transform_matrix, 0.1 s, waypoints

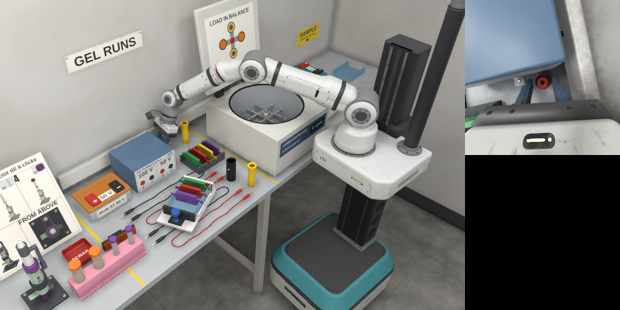R 555 -585 29, 37 -2 -93, -4 -100 0, 39. Base. Camera 1206 675 1117, -49 -60 -63, -77 64 0
matrix: 0.929 -0.039 0.368 0.555 -0.036 -0.999 -0.017 -0.585 0.368 0.003 -0.930 0.029; gripper: 0.039
base: 0.000 0.000 0.000

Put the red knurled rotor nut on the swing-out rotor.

matrix: 0.929 -0.031 0.369 0.557 -0.026 -1.000 -0.017 -0.586 0.369 0.006 -0.929 0.020; gripper: 0.000
